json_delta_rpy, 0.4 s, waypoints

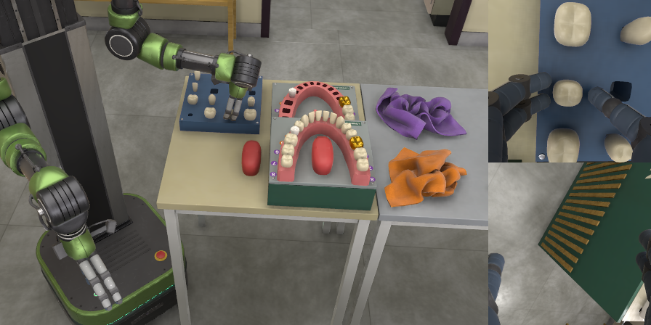R 617 -221 162, 53 0 -85, 85 0 53, 126, tips 0 -75 146, 12 74 147, -12 74 147. L 217 420 55, -21 -13 -97, -74 67 7, 36, tips 0 27 145, 12 -26 146, -12 -26 146. Base. Camera 1276 -369 1153, -55 44 -71, 62 79 1

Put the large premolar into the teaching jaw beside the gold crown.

{"right": {"position": {"x": 0.4, "y": 0.3, "z": -0.2}}, "left": {"position": {"x": 0.5, "y": 0.9, "z": -1.3}, "grip": 0.18, "thumb": {"thumb_x": 0.0, "thumb_y": -6.9, "thumb_z": 0.0}, "index": {"index_x": 0.0, "index_y": 6.9, "index_z": 0.0}, "middle": {"middle_x": 0.0, "middle_y": 6.9, "middle_z": 0.0}}}
